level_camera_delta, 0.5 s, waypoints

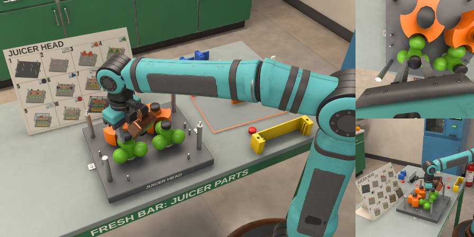R -165 755 741, 0 100 0, 64 0 77, 32. Base. Camera 884, -1 68 73, 100 1 0

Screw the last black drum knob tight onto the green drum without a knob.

R501503500500580500494 B500500500
